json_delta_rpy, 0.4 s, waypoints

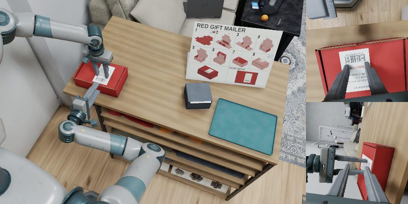R 575 132 1003, 97 15 -21, -21 -3 -98, 37. L 691 182 945, 0 0 -100, -15 99 0, 40. Base. Camera 66 -375 2003, 48 21 -85, 44 -90 3

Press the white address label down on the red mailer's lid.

{"right": {"position": {"x": -1.1, "y": -1.0, "z": 1.4}, "rotation": {"roll": 0.1, "pitch": -0.1, "yaw": -0.1}}, "left": {"position": {"x": -28.8, "y": -3.8, "z": 6.8}, "rotation": {"roll": -0.1, "pitch": 0.0, "yaw": 0.0}}, "base": {"forward": -0.1, "left": -0.1, "turn_left": 0.0}}
